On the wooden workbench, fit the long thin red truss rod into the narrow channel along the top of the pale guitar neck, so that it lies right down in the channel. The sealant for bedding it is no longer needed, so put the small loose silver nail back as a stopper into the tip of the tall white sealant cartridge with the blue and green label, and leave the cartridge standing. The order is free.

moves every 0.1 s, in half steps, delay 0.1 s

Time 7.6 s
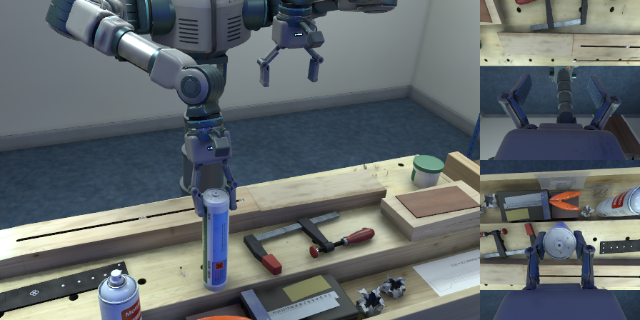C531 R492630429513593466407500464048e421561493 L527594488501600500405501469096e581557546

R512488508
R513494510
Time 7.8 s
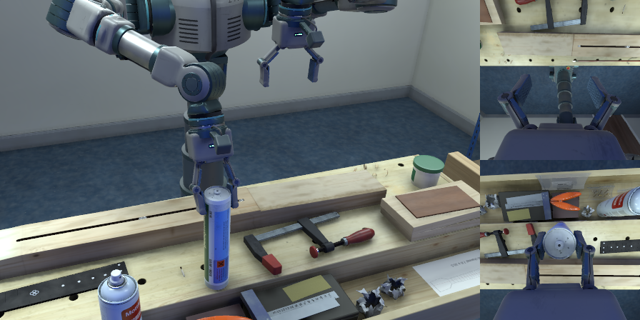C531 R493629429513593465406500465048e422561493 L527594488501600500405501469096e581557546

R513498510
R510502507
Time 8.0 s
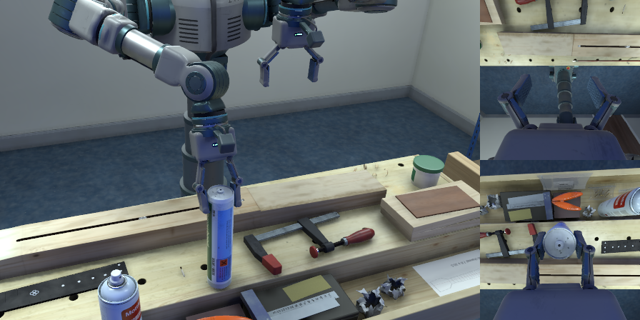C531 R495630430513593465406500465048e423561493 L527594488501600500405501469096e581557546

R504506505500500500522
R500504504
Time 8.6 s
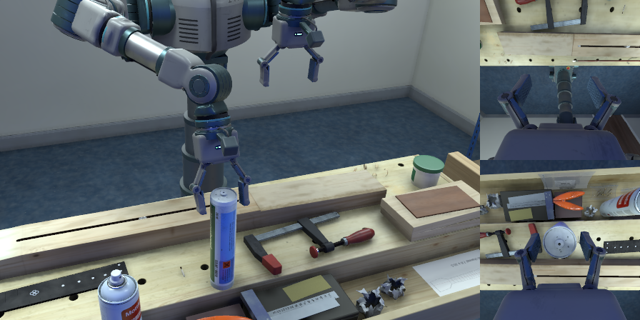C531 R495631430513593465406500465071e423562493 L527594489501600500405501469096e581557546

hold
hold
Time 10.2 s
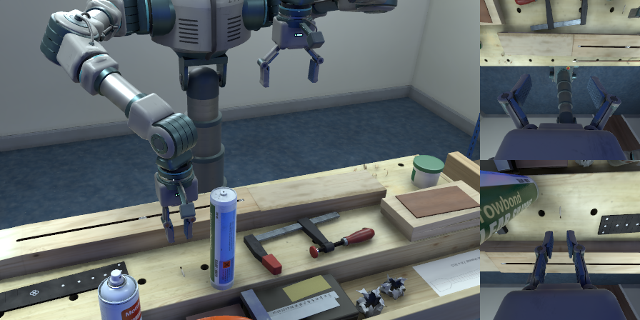C531 R474659439500600501407500464025e418577491 L527594488501600500405501469096e581557546

R503526501
R501510502e514508498
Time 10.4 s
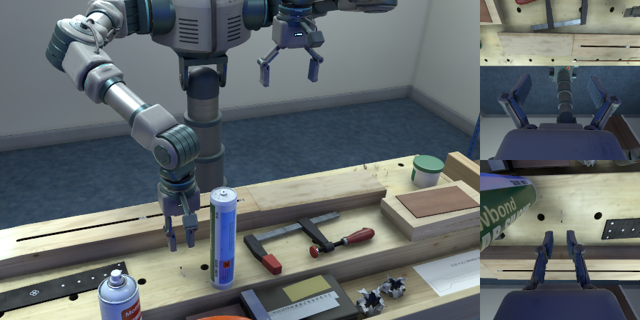C531 R474662439500600501407500464025e419579490 L527594489501600500405501469096e581557546

hold
hold
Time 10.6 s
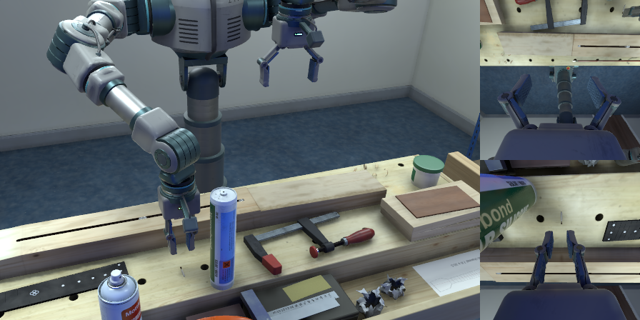C531 R474663439500600500407500464025e420579490 L527594488501600500405501469096e581558546

hold
hold
R498510501500502500494
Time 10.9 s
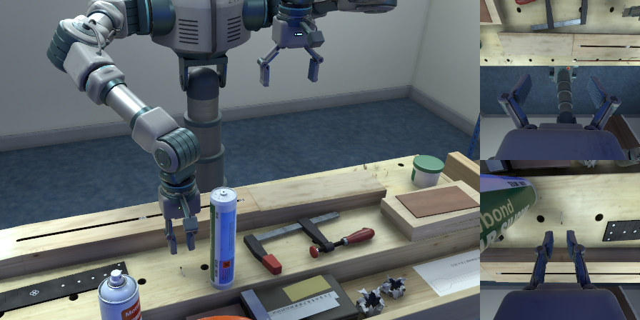C531 R474663439500600500407500464025e420579490 L527594489501600500405501469096e581558546

R498522501
R498532501500502500500
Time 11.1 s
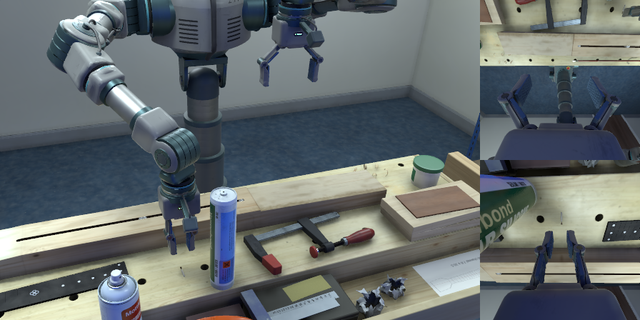C531 R474665439500600500406500465019e420581490 L527594489501600500405501469096e581558546

R497536499
R498534501
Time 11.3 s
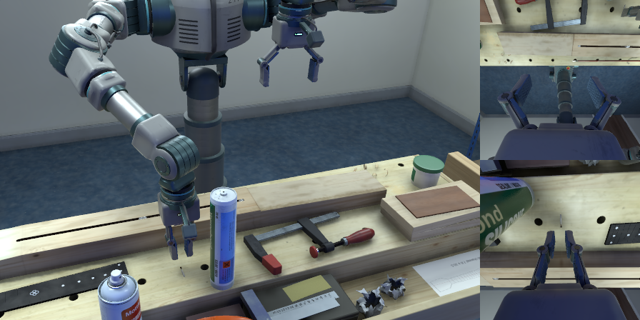C531 R474669439500600501406500465019e421583490 L527594488501600500405501469096e581558546

R498526501498502501500
R499516503
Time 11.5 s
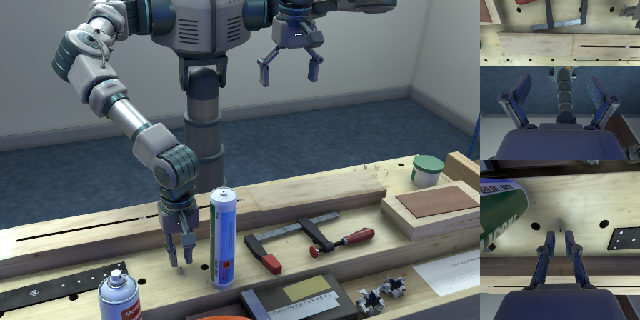C531 R474673438500600501406500465019e422586490 L527594488501600500405501469096e581558546

R501508502
R501506502499500498500
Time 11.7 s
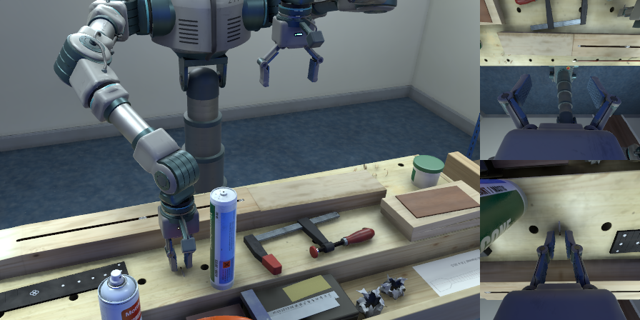C531 R474674438499600500406500466019e422586490 L527594488501600500405501469096e581558546

R499508503
R499504503
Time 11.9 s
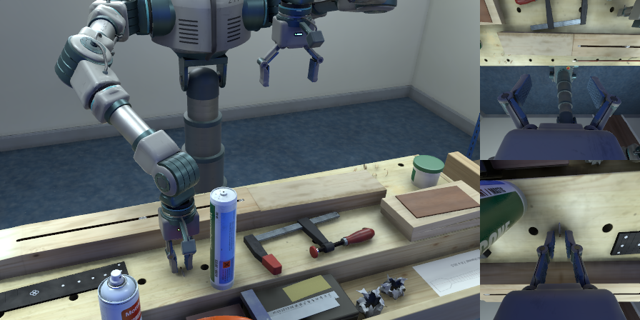C531 R474675438500600500406500466019e422587490 L527594489501600500405501469096e581558546

hold
hold
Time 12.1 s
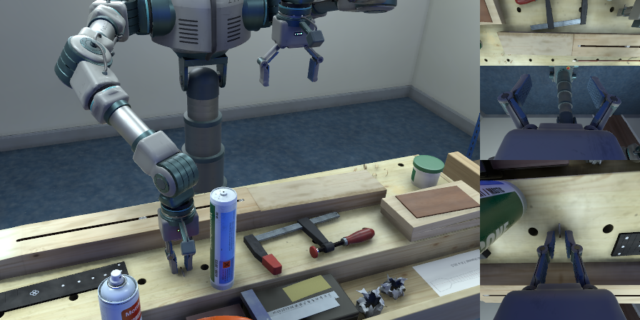C531 R474675438500600500406500466019e422587490 L527594489501600500405501469096e581558546

R500504504500500500482
hold
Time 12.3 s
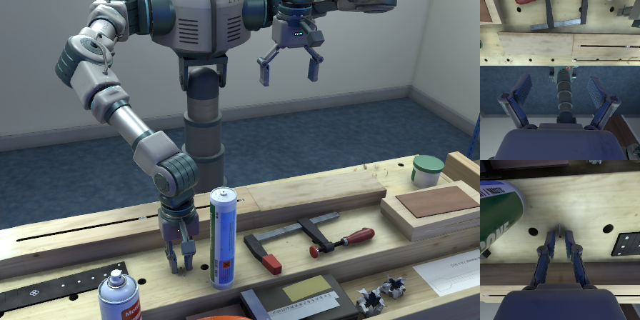C531 R474675438500600500406500466019e422587490 L527594489501600500405501469096e581558546

hold
hold
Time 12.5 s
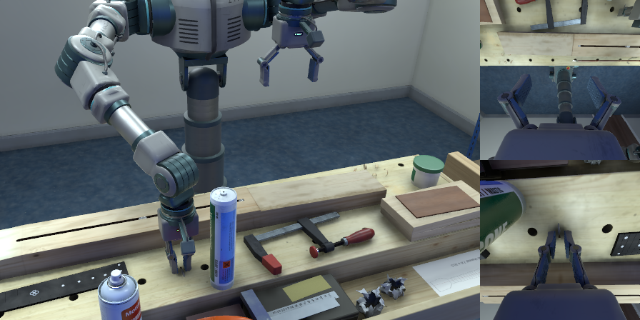C531 R473676438500600500406500466004e422587490 L527594489501600500405501469096e581558546

hold
R502502504
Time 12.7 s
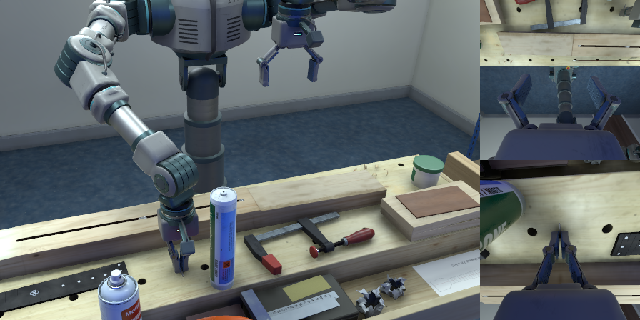C531 R473676438500600499406500466003e422587490 L527594489501600500405501469096e581558546

hold
hold
R502482504507506495500 L498500496498502501500
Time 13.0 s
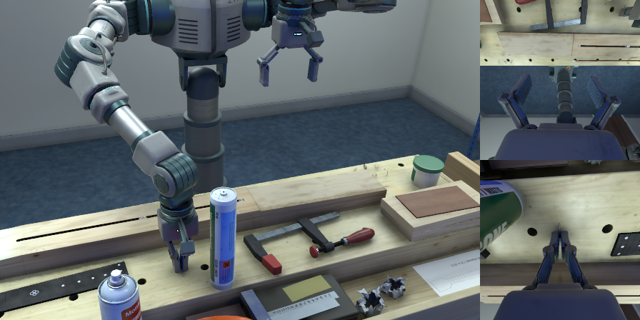C531 R473676438500600500406500466003e422587490 L527594489501600500405501469096e581558546

R500460504513512490500 L495504489498504501500
R497442503518518487500 L490508483497506499500
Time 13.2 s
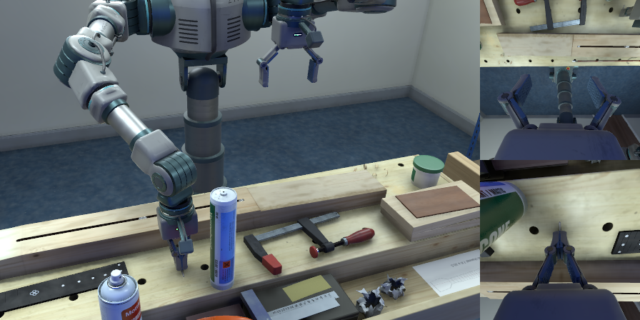C531 R474672438504600504405505471000e420586490 L527594487500600500404500471096e580558545

R497430503521522484500 L487510480496508500500
R497442503518520486500 L489508485496508500500
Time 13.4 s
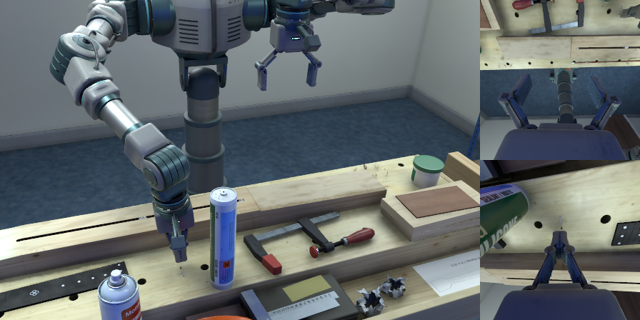C531 R473665438510599511403512479000e418585490 L525596484501600498404500473096e578559544

R500470504 L496502495
R502492504504502498500
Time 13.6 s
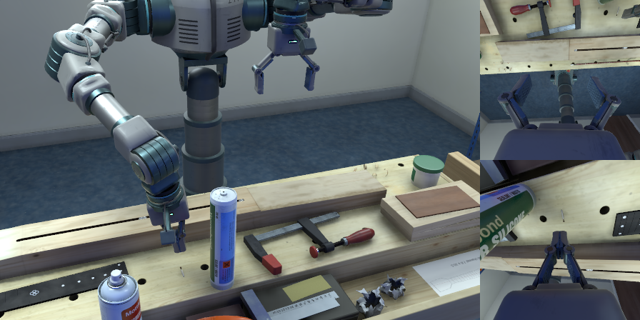C531 R473662438514598515403516484000e417584490 L524596483501600498403500475096e578559543

hold
hold
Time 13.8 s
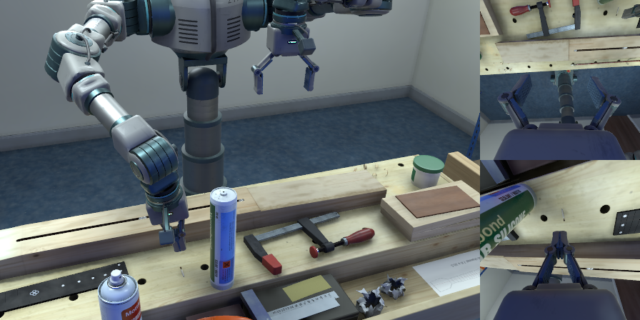C531 R473662438514598515403516484000e417585490 L525596483501600497403500475096e578559543

hold
R502502504495496504518
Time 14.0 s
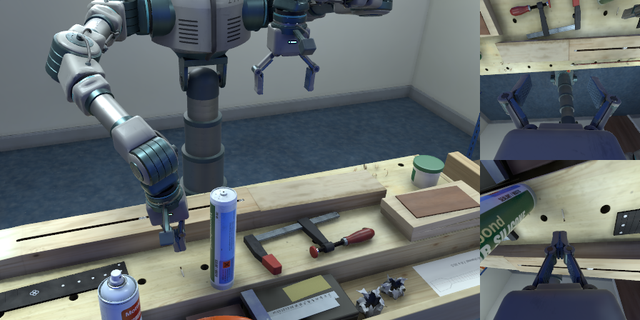C531 R473662438514598515403516484000e417585490 L525596483501600497403500475096e578559543

R502510504492490506500
R502518504487486510500
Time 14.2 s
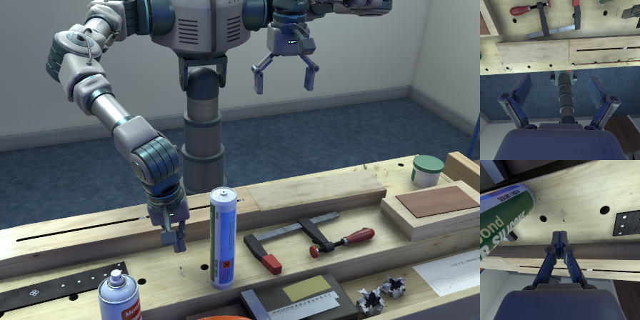C531 R473663438511598513403514480009e418584490 L525596483501600497403500475096e578559543

R502524504486484513500
R503526503484482514500
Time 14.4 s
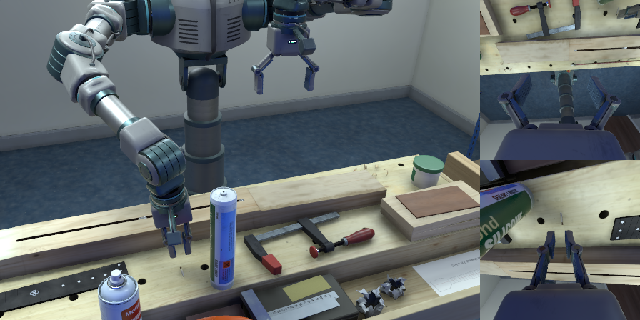C531 R474666438506599508404508474018e419585490 L525596483501600497403500475096e578559543

R503530503486484513500
R502530504491490509500
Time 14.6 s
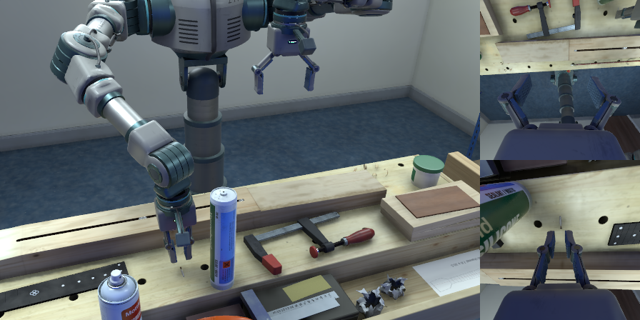C531 R474670438501600503405502468018e421585490 L525596483501600497403500475096e578559543

R500526504
R499516503
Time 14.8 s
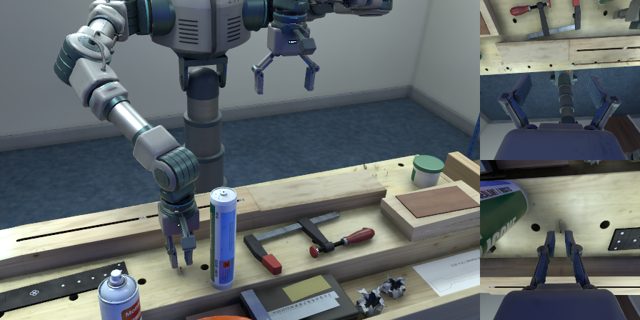C531 R474673438499600502406500466018e422587490 L525596483501600497403500475096e578559543

R501510502
R502508504
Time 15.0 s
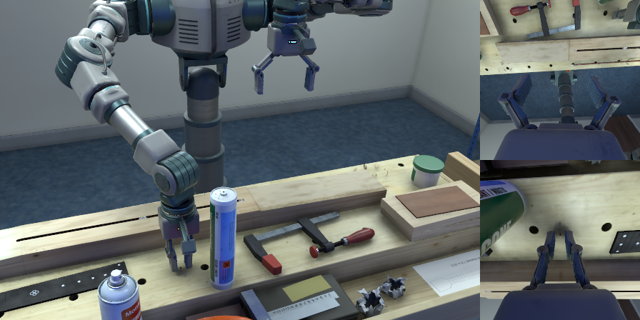C531 R474675438499600502406500466018e423588490 L525596483501600497403500475096e578559543

R502510504
hold
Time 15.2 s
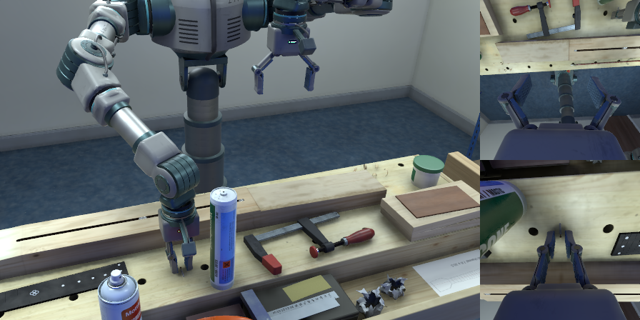C531 R474675438499600502406500466018e423588490 L525596484501600497403500475096e578559543

hold
hold
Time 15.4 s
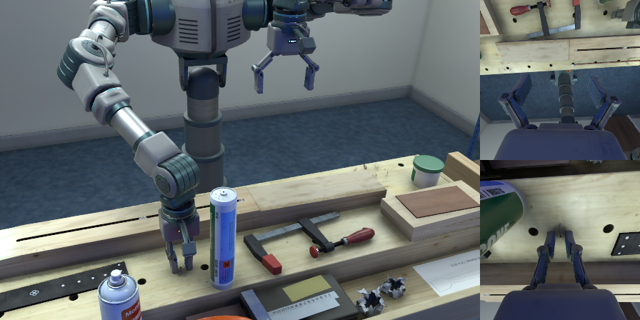C531 R474675438499600501406500466018e423588490 L525596484501600497403500475096e578559543

R499506503500500500482
hold
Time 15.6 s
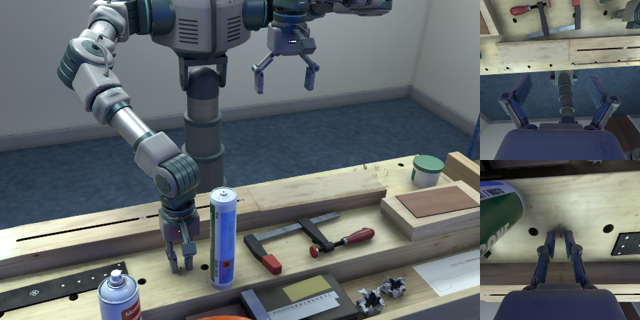C531 R474675438499600501406499466017e423588490 L525596484501600497403500475096e578559543

hold
R504504505
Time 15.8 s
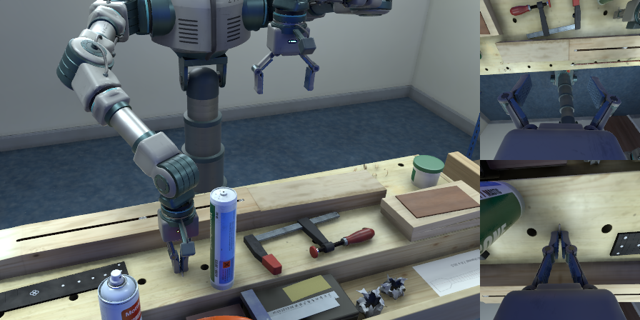C531 R473676438499600501406499466003e423588490 L524596484501600497403500475096e578559543

hold
hold
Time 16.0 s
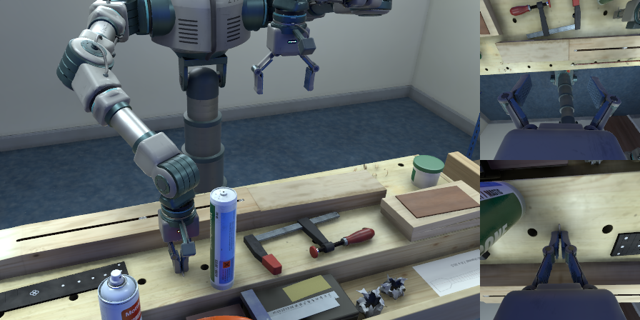C531 R474676438499600501406499466003e423588490 L525596484501600497403500475096e578559543

hold
R501496506 L499500498500502500500
R501488506 L497504493498504501500
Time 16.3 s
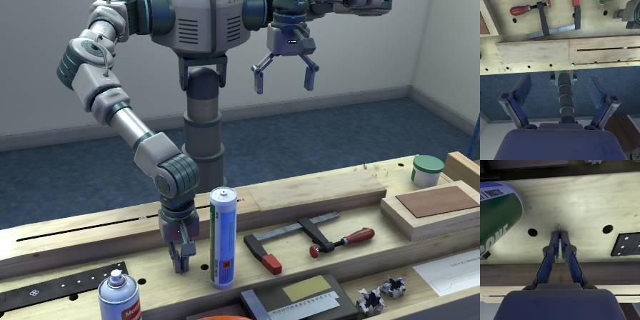C531 R474676438499600501406500466003e423588490 L524596483501600497403500476096e578559543

R501478502 L492506488496506500500
R501468502 L492506486496506500500
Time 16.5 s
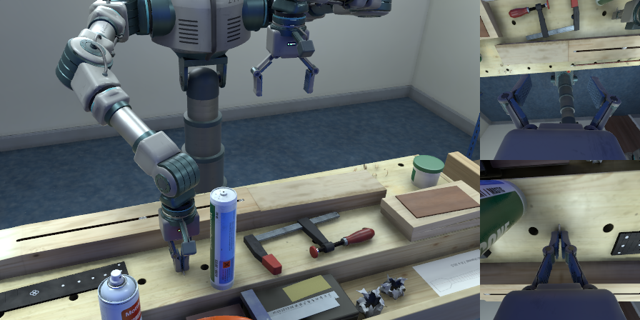C531 R474674438499600501406500466003e422587490 L524598481501600496402500478096e577560542

R498462505507506495500 L489506485496506500500
R496460506513512490500 L489506485496506500500
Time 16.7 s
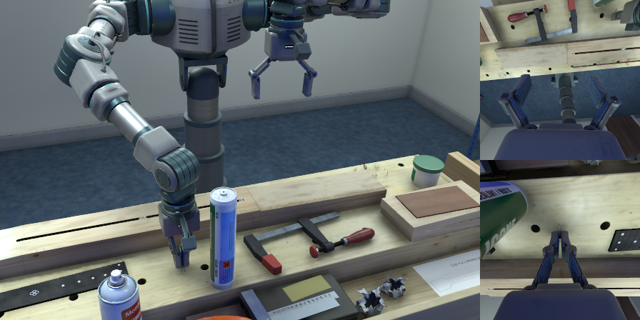C531 R474670438501600503405502468003e421586490 L523599479500600495402499480096e575560541

R497452503518518486500 L491506484496508500500
R500446504521522484500 L491508484496508500500
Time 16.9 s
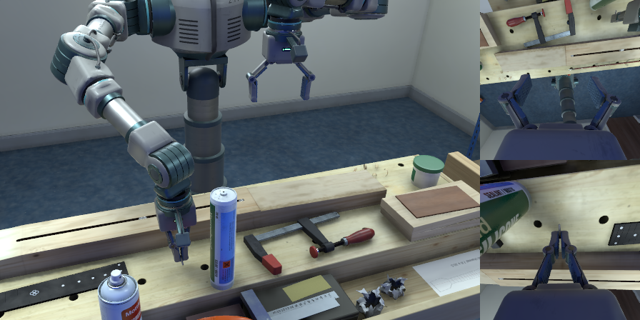C531 R474666439506599509404509474003e419585490 L521599477500600493401499483096e574561540

R500444504523524483500 L491508484496506500500
R502448504523524483500 L491508484496506500500
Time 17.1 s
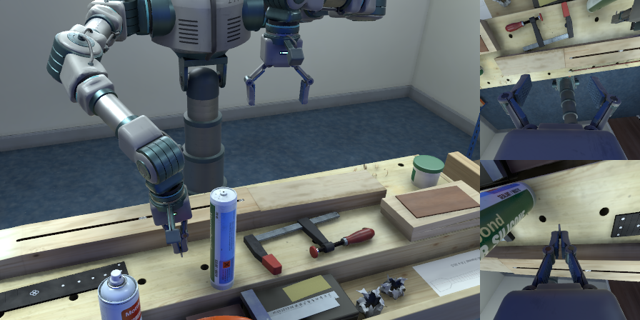C531 R474660439514598517403517484003e417584490 L520601475500600492401499486096e573561539

R503450501523524483500 L491508484496508500500
R504450500523524483500 L491506484496508500500
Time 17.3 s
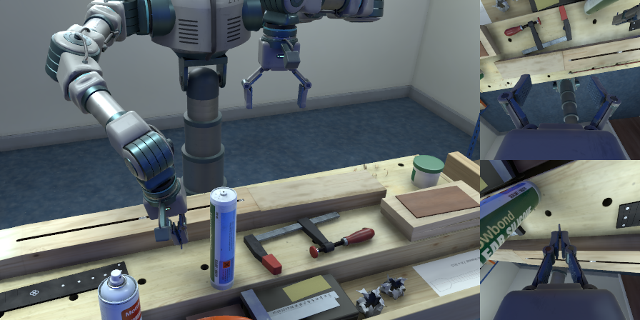C531 R474655438522595523403524495003e417585490 L519602473500600491401499488096e571562538

R504450500523524483500 L491506484496506500500
R505452502522524481500 L491506484496506500500
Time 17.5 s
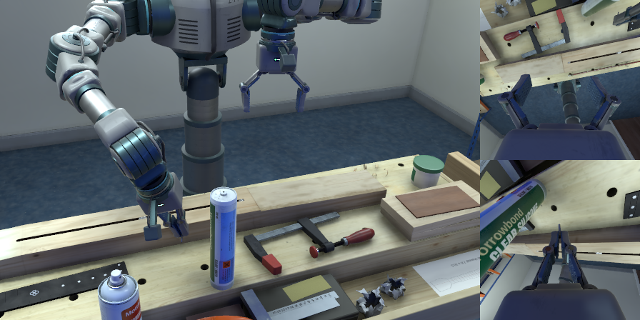C531 R474650438530591529405530506003e417585490 L518603471500599489400499491096e570563538

R505452502522524481500 L491508484496508502500
R504452500523524483500 L491508484496508502500
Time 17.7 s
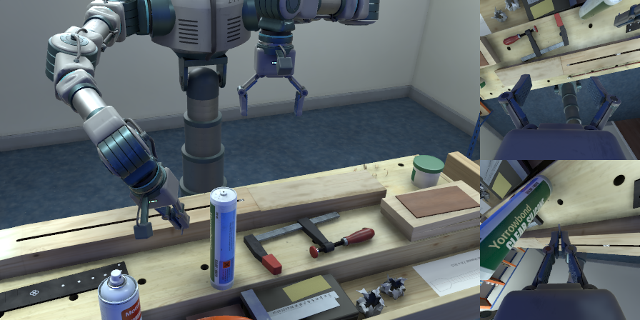C531 R475645438539586533408535518003e416585490 L517604469500599488400499494096e569563537

R504452500523524483500 L492506486496506500500
R507452501523524483500 L492506486496506500500
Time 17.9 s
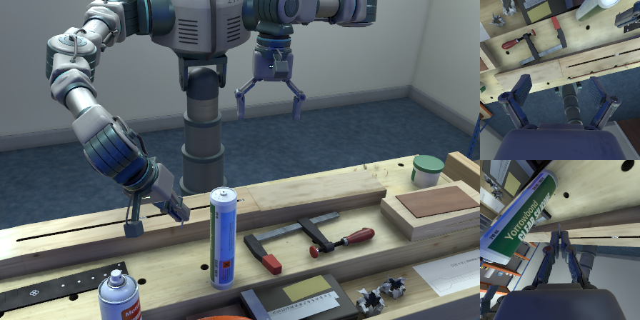C531 R475640437548580537413539529003e416586490 L516605467499599487400499496096e567564536

R505450502522524481500 L491506484494506501500
R505450502522524481500 L491508484494508501500
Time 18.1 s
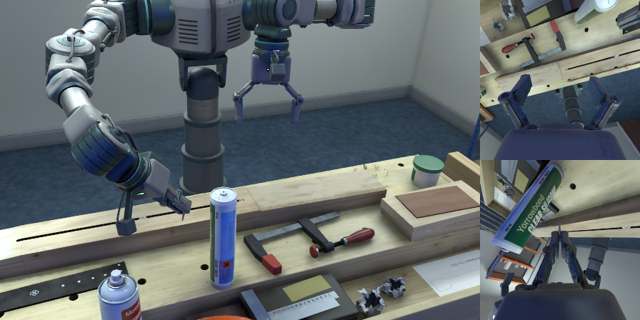C531 R476635437556573538419541541003e415586491 L515606465499599485400499499096e566565535

R505452502523524483500 L492506486496508500500
R507452501523524483500e495502502 L492506486496506500500
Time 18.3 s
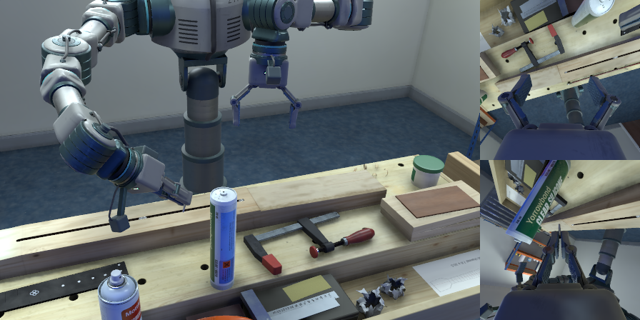C531 R476630436564566539425542551003e413587491 L514607463498599484400499502096e565565534

R507452501522526481500e485500500 L491508484496506500500
R506452499522526481500e481502502 L491508484496506500500
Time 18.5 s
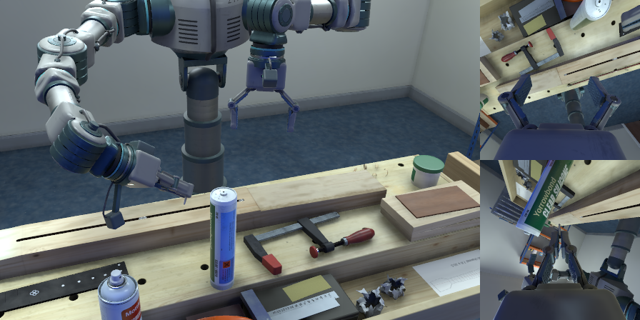C531 R477625436572558538434542562003e410586491 L512608461498598483400499504096e563566533

R506452499522524481500 L492506486496506500500
R506454499522524481500 L492508486496508500500
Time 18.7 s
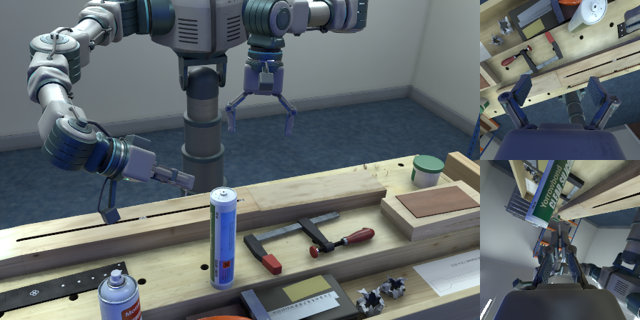C531 R478620435579550535443541571003e407586492 L511609459498598482400499507096e561567533

R508454499522524481500 L493506484496508500500
R509456500523524483500 L493506484496506502500
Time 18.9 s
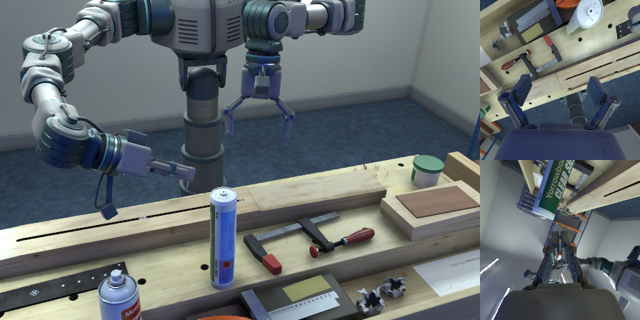C531 R478616434585542532452538579003e403587492 L510610457498598480400499510096e560568532

R511456500523524483500 L492506486496506502500
R510458498522526481500 L492508486496508500500
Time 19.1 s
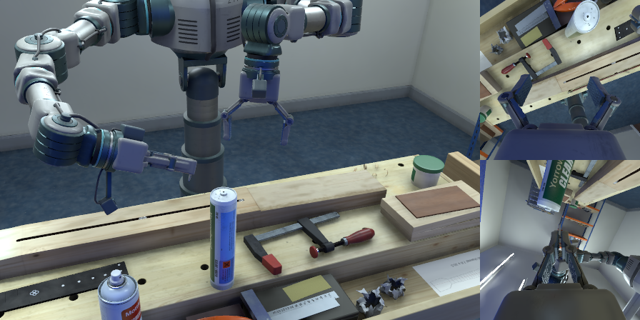C531 R479611434590534527462533586003e399587494 L509611454496598479401499512096e558568531

R512462497522526481500 L492508486496508500500
R514466498522524481500 L491506484494506501500
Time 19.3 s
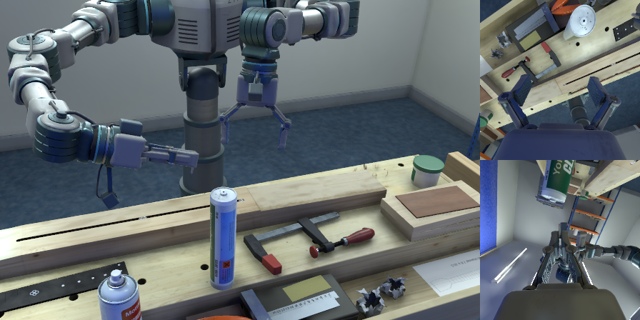C531 R481608433595525520473527592003e394588495 L508613452496598478401499515096e556569531

R519470498522524481500 L491506484494506501500
R523476497522526481500 L494506485496506500500
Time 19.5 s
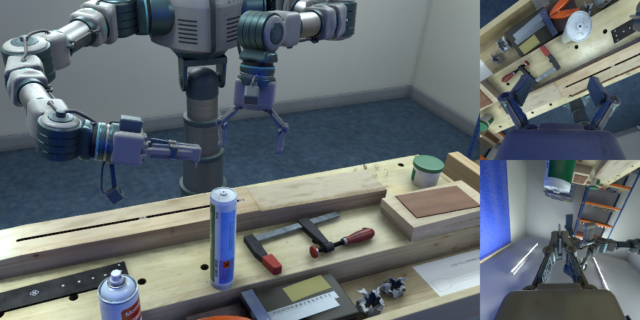C531 R483605433598517514483521596003e391589496 L507614450495597476402499517096e555570530

R530484498523526483500 L493504490496506500500
R531490497523524483500 L495502493
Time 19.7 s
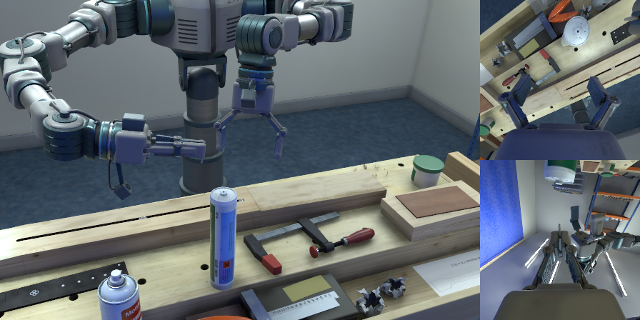C531 R486603432599510505493513599003e389591497 L506614449495597475402500520096e553571530

R530492498520520485500 L499500498498502501500
R523494498514516487500
